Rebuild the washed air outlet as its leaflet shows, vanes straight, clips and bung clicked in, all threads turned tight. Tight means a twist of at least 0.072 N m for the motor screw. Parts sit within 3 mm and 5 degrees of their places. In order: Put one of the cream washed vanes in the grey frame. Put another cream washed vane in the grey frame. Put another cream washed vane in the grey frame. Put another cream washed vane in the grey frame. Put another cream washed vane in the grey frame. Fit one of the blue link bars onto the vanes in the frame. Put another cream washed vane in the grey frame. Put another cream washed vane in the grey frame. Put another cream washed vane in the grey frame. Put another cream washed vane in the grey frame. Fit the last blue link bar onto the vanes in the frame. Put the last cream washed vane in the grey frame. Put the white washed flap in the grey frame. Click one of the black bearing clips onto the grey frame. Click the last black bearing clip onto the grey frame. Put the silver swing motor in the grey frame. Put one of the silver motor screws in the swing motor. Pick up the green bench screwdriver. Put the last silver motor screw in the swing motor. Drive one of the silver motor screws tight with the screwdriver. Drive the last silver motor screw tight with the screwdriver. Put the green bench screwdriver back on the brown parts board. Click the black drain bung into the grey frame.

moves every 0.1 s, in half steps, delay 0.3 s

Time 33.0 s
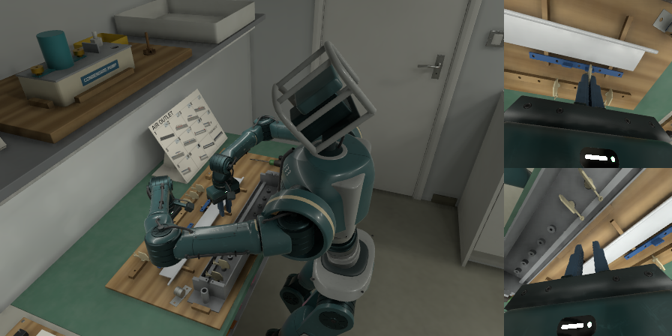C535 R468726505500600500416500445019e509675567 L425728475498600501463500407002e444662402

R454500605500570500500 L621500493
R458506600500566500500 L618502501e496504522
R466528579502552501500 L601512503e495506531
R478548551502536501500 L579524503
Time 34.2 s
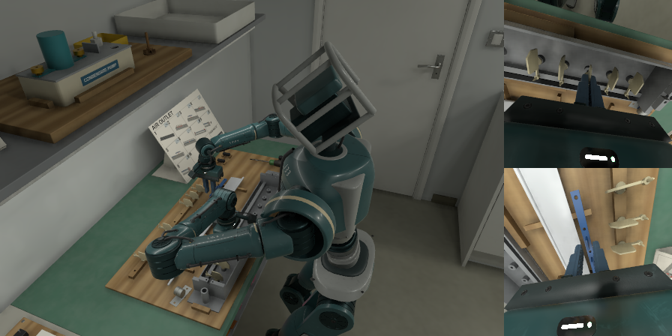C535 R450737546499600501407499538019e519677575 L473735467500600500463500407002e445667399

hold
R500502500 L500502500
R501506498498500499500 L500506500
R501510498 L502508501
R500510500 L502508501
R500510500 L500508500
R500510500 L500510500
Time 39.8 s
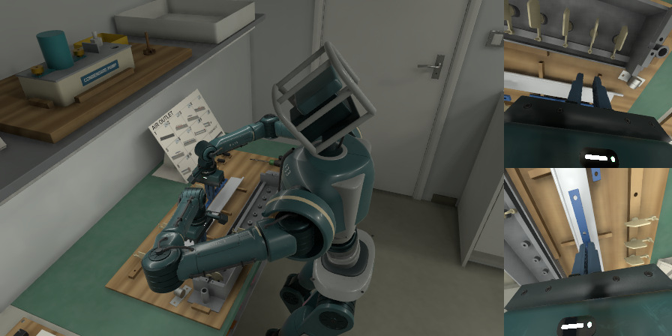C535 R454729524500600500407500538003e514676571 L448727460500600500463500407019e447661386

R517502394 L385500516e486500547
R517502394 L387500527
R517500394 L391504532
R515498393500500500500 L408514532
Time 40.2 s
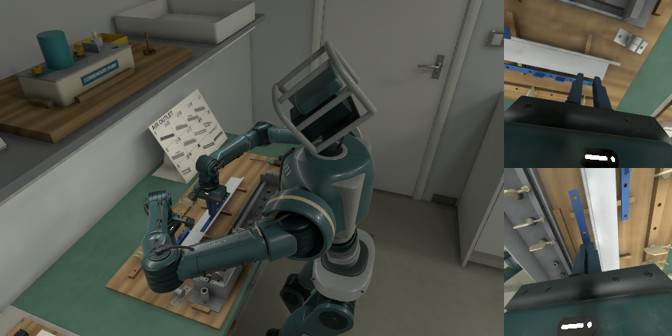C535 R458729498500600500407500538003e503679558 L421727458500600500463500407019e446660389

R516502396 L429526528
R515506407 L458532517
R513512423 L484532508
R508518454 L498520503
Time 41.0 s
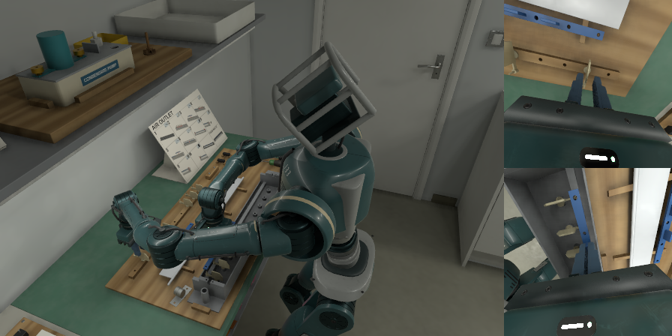C535 R463732464500600501407500538003e493682533 L398734465500600500463500407019e444666407

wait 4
R499502502 L500502500500502500500
R499506502 L502508501
R500510500 L502512501
R500510500 L502512501
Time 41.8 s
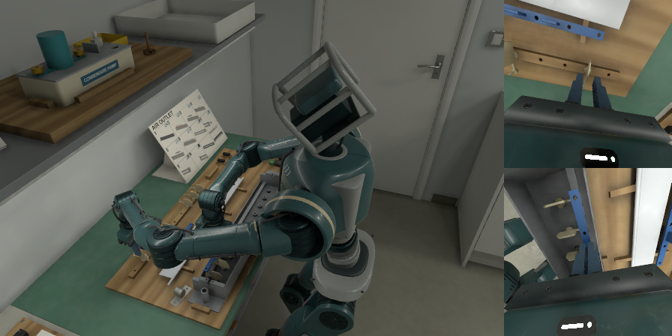C535 R463733464500600500407500538003e493683533 L398734465500600500463500407019e444666407

R500510500 L500510500
R500510500 L500510500
R500510500 L500510500
R500510500 L500510500
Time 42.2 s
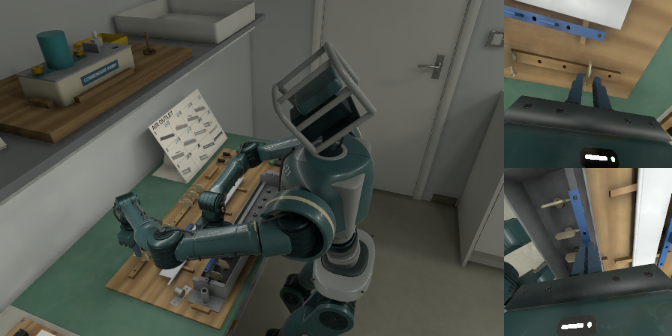C535 R463735464500600501407500538003e493683533 L399736465500600500462500407019e444667407

R500510500 L500512500
R500510500 L500512500
R500508500 L500508500
hold
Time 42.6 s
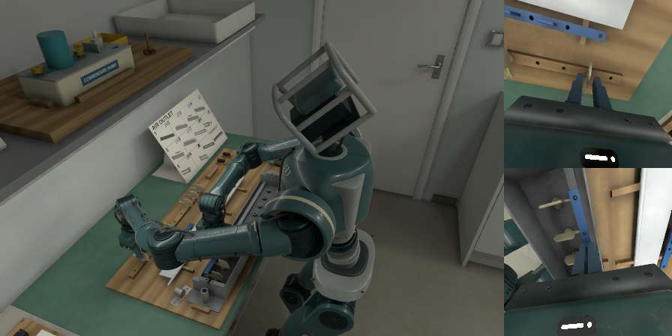C535 R463737464500600500407500538003e493684533 L399738465500600500462500407019e444668407

hold
R502502501500500500511 L500500500500500500481
hold
R500500500
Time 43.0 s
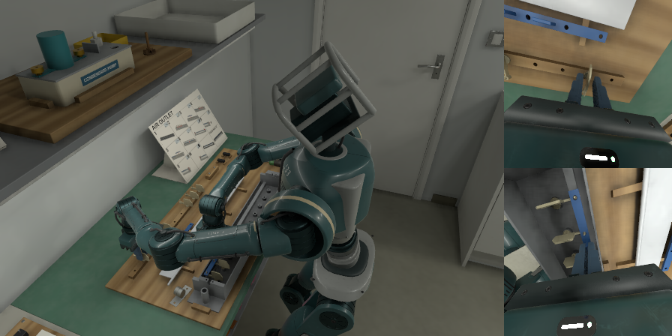C535 R463739464500600500407500538003e494685533 L399740465500600500462500407019e444669408

hold
hold
hold
R500478500
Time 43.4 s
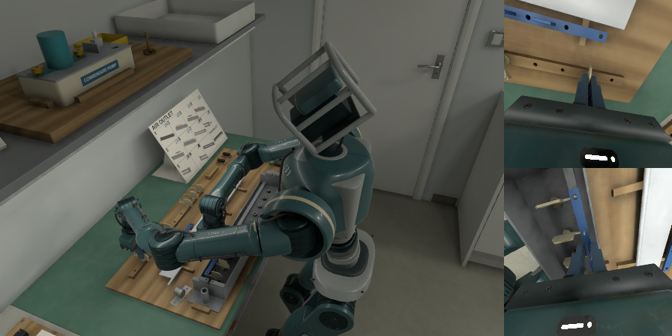C535 R463739465500600500407500538014e494685533 L399740465500600500462500407003e444669408

R499454504500498500500
R491442523500488500500
R481446548500474500504 L499498502
R471466578500460500500 L499486502e500486497
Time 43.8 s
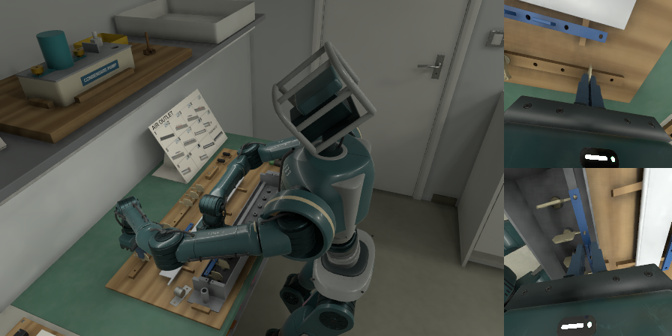C535 R463737464500600500407500538014e493684533 L399740465500600500462500407002e444669408

R465488598501448498500 L500470500e499478492
R460498607501442498500 L502446501e498470489
R458500607500440500500 L509430504
R459502609500440500500 L540440519
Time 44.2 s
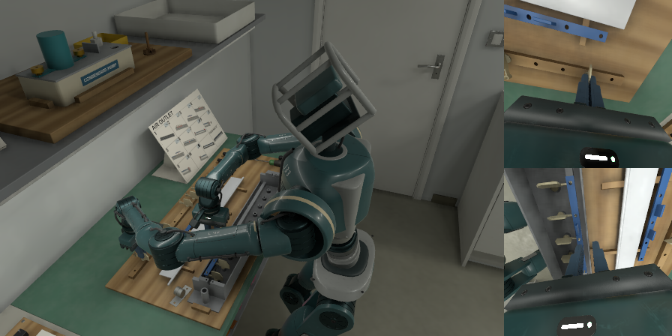C535 R460726474499600500402499521018e493678541 L399739465500600500462500407002e444668408

R459502609500440500500 L578462536
R459500609500440500500 L601480545
R459500609500440500500 L612494550e499488504
R459500609500440500500 L615500555
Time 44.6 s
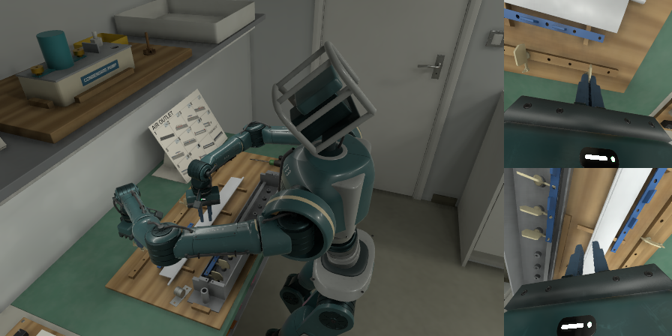C535 R451726497500600500403500477018e499674555 L402727467499600500462500407002e444662405

R459500606500440500500 L615500555
R459500609502438501500 L616500554
R460504604502440501500 L616502554
R467518587500452500500 L615502555
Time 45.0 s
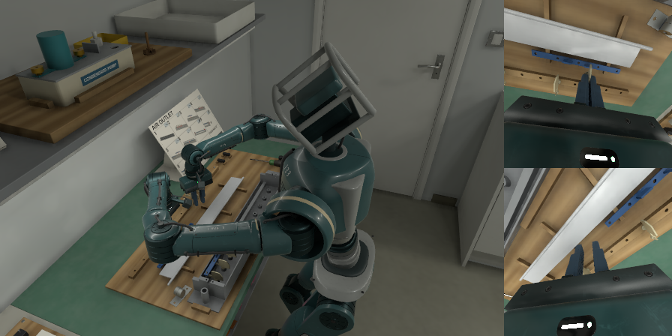C535 R442726521500600500422500438018e504671563 L425724478499600500462500407002e443659406

R476532564500464500500 L615500555
R487538535502478501500 L614500554e510500569
R493532513 L615500553e515498575
R499520502 L615500553e522500582
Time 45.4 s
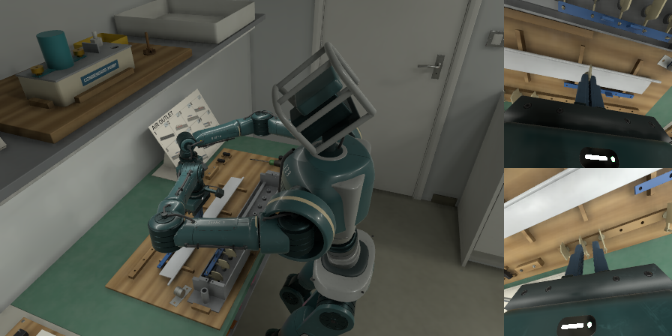C535 R434728542500600500453500412018e505669565 L450724490499600500463500407002e444660416

R498506499500500500500 L610502552
L592522544
L567540533
L536548518
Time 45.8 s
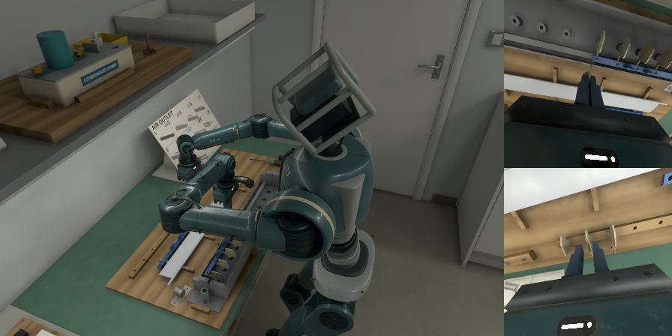C535 R432734547500600500462500408018e505671564 L475724502500600500463500407002e447660432

L513542507
L503526500
hold
hold
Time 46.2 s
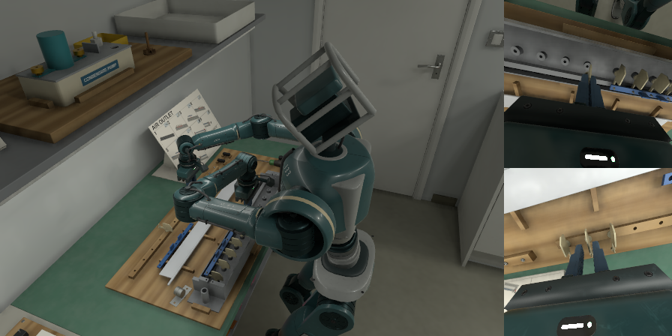C535 R432734547500600500462500407018e505671563 L490731509500600500463500407002e453665445

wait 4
R500502500 L500502500500498500500
R500506500502500501500 L500506500
R500510500 L500508500
R500512500 L500510500
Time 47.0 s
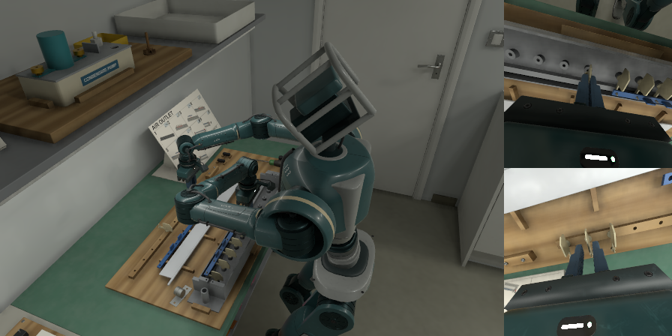C535 R432734547500600500462500408018e505671564 L490734509500600500462500407002e453667445

R500512500 L500510500
R500512500 L500510500
R500512500 L500508500
R500512500 L500512500
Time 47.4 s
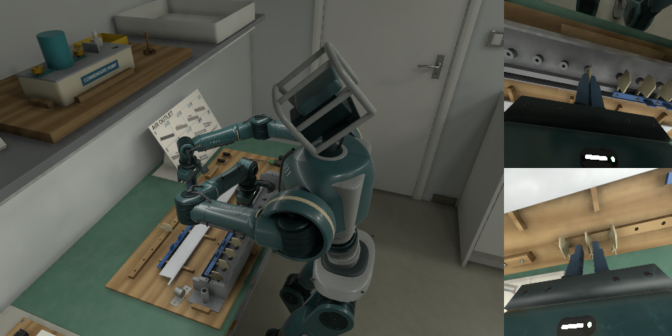C535 R432736547499600501462500408018e505672563 L490736509500600500463500407002e453668445

R500512500 L500514500
R500510500 L500510500
R500508500 L500506500
hold
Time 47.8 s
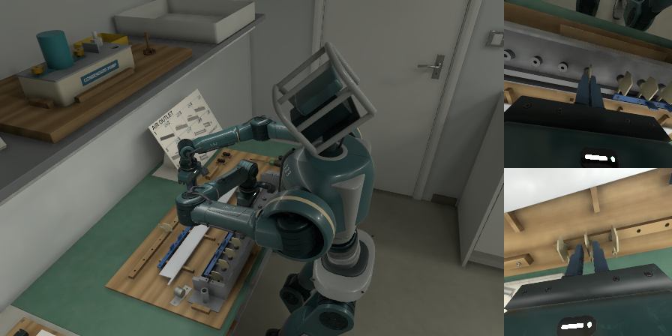C535 R432738547499600501462500407018e505673563 L490738509500600500463500407002e453669445

hold
R500500500499500502482 L500502500500500500514
hold
R500500500500500500500
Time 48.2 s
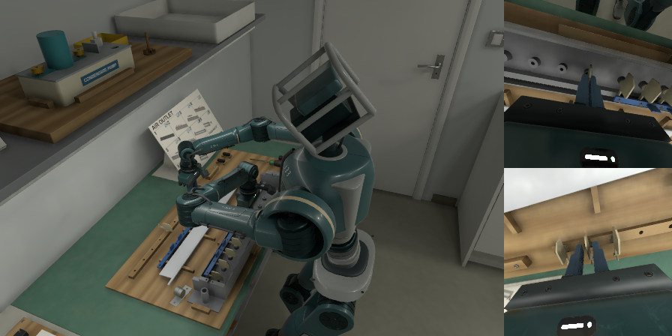C535 R432740547499600501462501408018e505674563 L490739509500600500463500407002e454670445

hold
hold
hold
R500486500 L500480500
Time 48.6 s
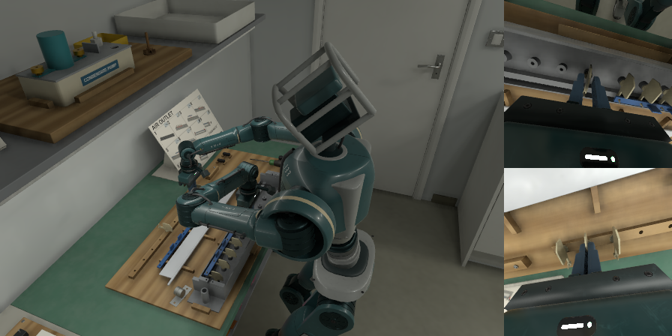C535 R432740547499600500462500408002e505674563 L490740509500600500463500407016e454670445

R500470500 L497458500
R502450501 L481444499
R508440503 L464444496500500500503e485462480
R537444514 L434462492
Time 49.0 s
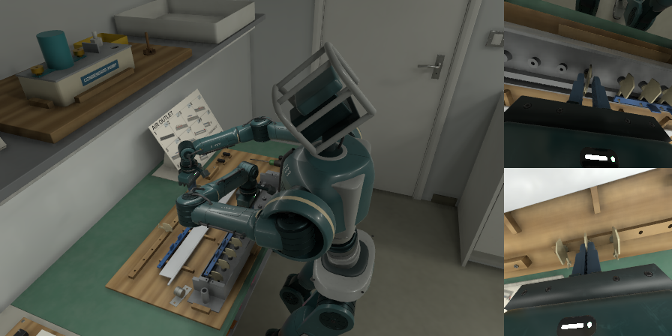C535 R432739547499600501462500407002e505674563 L490738509500600500463500407016e454670445

R570462526 L411484490
R596482537 L398496488
R607494542 L395498489
R615500543 L395500489
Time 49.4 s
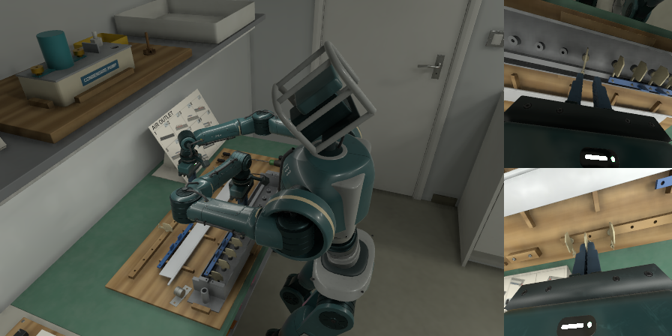C535 R435728548499600501462500407002e508668568 L482727508500600501463500407019e451663441

R614500540500500497500 L395502489e491496474
R617502532 L395500489e494492478
R619502523e610500535 L395500489
R619502509e607498525 L395500489
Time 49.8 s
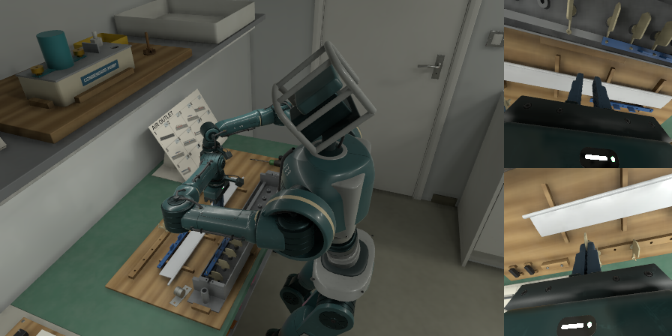C535 R457725557498600501462500407002e528667583 L460727505500600500463500407019e447663432

R621502496 L395500489
R621502486 L397500490
R616506479 L402504489
R594522482 L420516492
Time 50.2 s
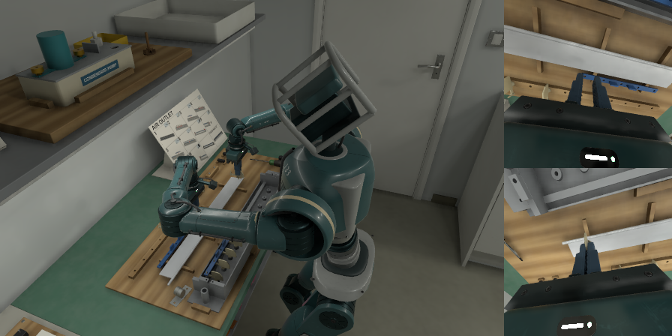C535 R482725562499600501462500407002e551666591 L437727503500600500463500407019e446662429

R569540486 L445530495
R537544492 L470536498
R515538496498498499500 L487528501
R503522500 L497516500
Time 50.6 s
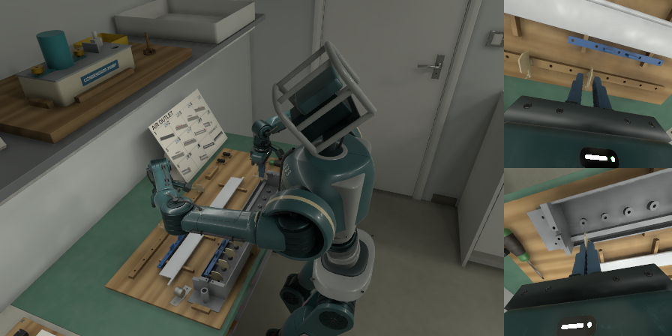C535 R505727558499600501462501407002e572663592 L417728500500600500463500407019e447664432

hold
hold
hold
hold
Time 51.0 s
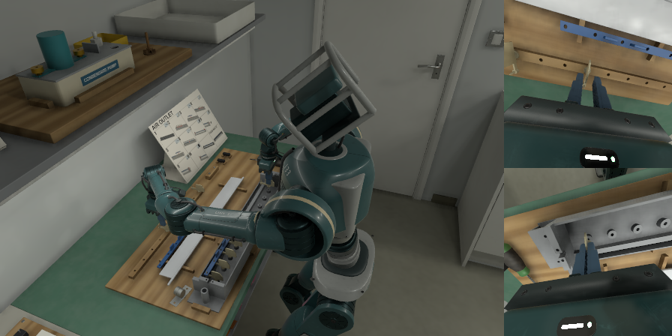C535 R510735557500600500463500407002e575664591 L413734500500600500463500407019e449667435

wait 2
R500502500 L500504500
R500506500500502500500 L499508502502502501500
R498510499 L500510503
R498510499 L500512500499500502500
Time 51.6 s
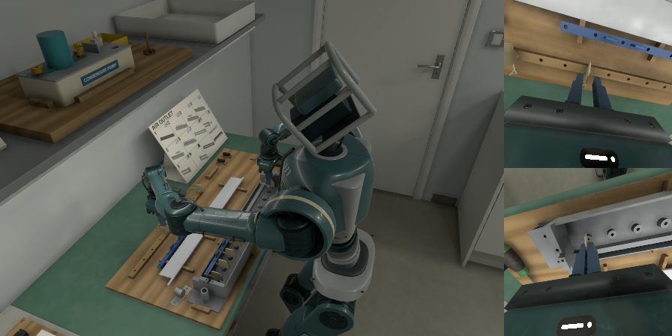C535 R510735557500600500463500407002e575664591 L413734500500600500463500407019e449667435

R500508500 L500512500
R500508500 L500512500
R500510500 L500512500
R500510500 L500512500
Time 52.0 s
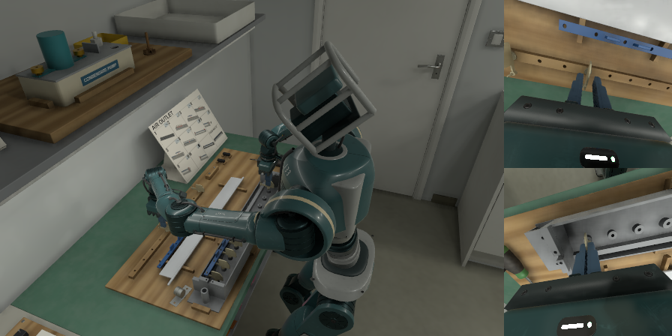C535 R510737557500600500462500407002e575664591 L413736500499600500463500407019e449668435

R500510500 L500512500
R500510500 L500512500
L500508500
R500502500 L500504500
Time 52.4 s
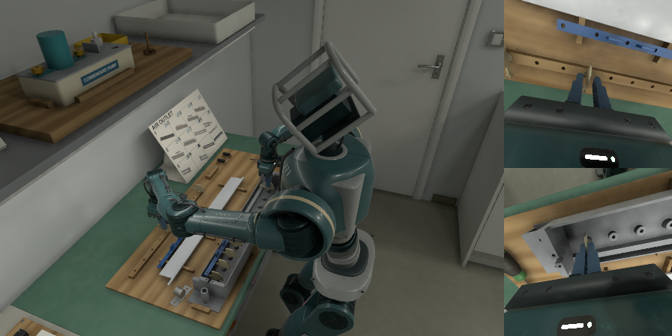C535 R510739557500600500462500407002e575665591 L413739500499600500463500407019e449670436

R500502500
R500502500500500500514 L500500500500500500481
hold
hold
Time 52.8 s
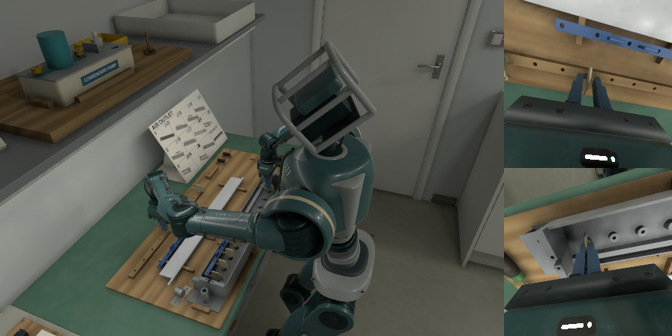C535 R510740557500600501462500407002e574665591 L413740500499600500463500407019e450671436

hold
hold
hold
hold
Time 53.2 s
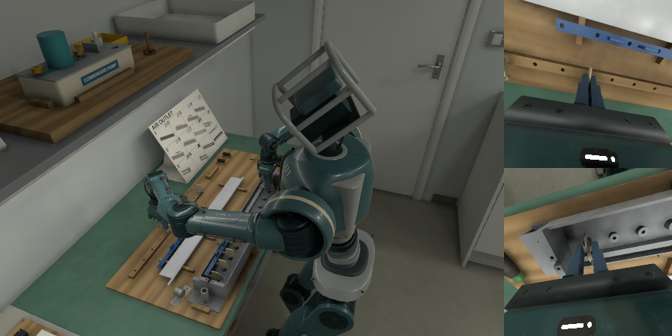C535 R510740557500600500462500407016e574665591 L413740500499600500463500407002e450671436

hold
R500482500 L500486500e497486498
R497462500 L500468500e493476495
R486446502 L501444498e491470489
R469444502501500498503 L510432500e490464483
R440460501 L544440500e487464466
R414482503 L582460495e484474457
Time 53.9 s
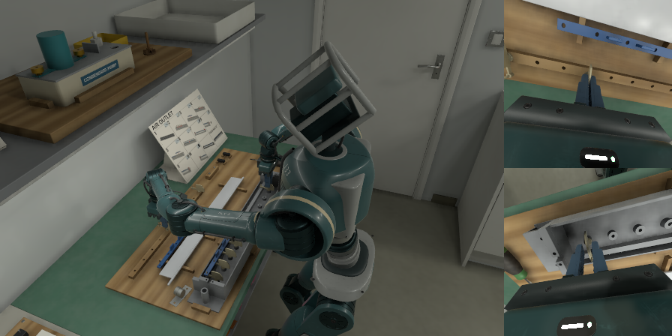C535 R510736557500600500462500408016e575664591 L413737500499600500463500407002e449668435

R400496502e408514498 L610482495500500497500e485486460
R398500501e407508492 L623496497e491496471
R400500502 L627500505e498500489
R400502502 L627502512e502500514
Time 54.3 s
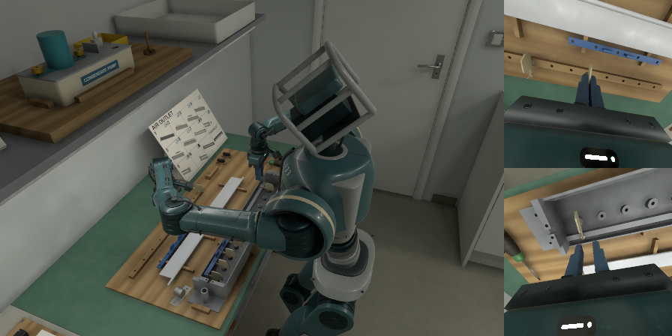C535 R498727558500600501462501408019e564665592 L422725500498600501463500407002e446661429

R399502504499500502500 L623500527e509500536
R399502504 L621500540e516504556
R397498503 L620500549e523502568
R399504504 L618502552e530508575
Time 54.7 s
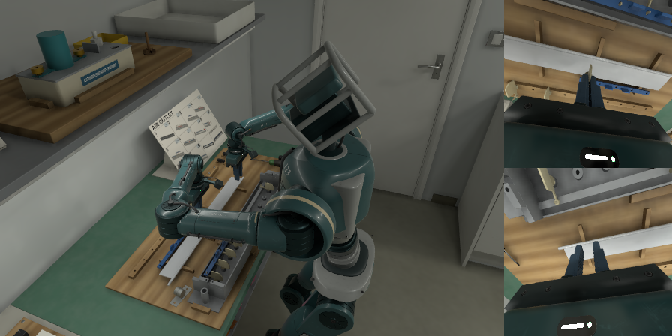C535 R476727558501600501462501408019e544668589 L448724501499600501463500407002e445660426

R399502504 L614500554e536504580
R402504503 L609502554
R422516503 L592522544
R446528503 L568540532
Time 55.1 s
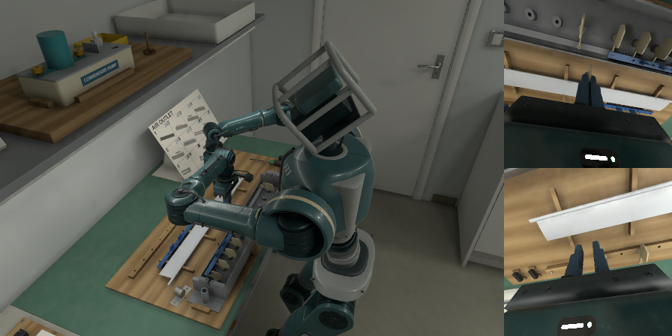C535 R452728558501600500462500408019e521669579 L477724512500600500463500407002e452661444

R473532503 L537548517
R489528502 L513542507
R498516503 L502526501
R500506500
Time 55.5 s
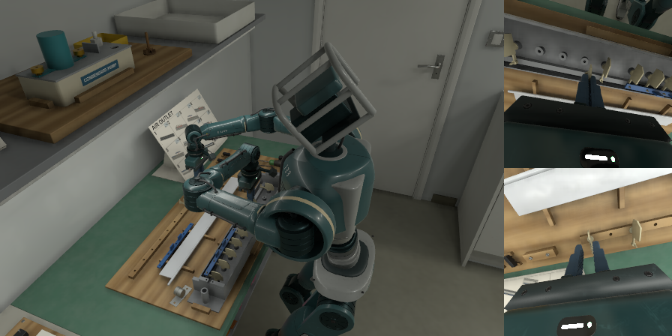C535 R438730559501600500462500408019e511670571 L494729520500600500463500407002e459664454

hold
hold
hold
hold
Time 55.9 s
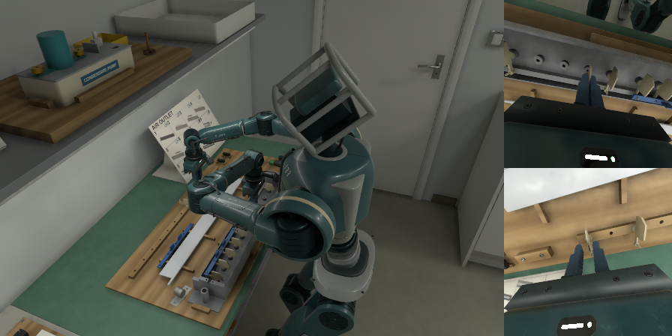C535 R437734559500600500462500408019e511672570 L495735521500600500463500407002e460668456

hold
R500502500 L500502500
R498508499500500503500 L500506500
R500510497 L500508500
R500512500 L500508500
R500512500 L500510500
R500512500 L500510500
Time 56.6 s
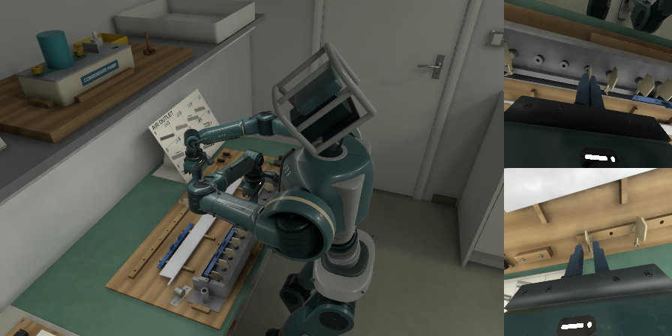C535 R436735559499600500462500408019e511672570 L495735521500600501463500407002e460668456

R500510500 L500510500
R500510500 L500510500
R500510500 L500510500
R500510500 L500508500
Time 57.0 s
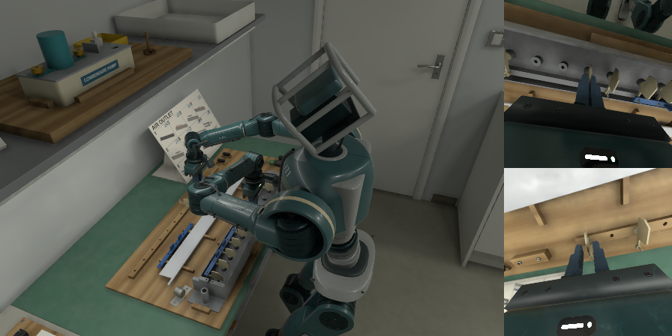C535 R437737558499600500462500408019e511673570 L495737521500600501463500407002e460669456

R500508500 L500506500
hold
R500502500
R500500500500500500481 L500500500500500500514
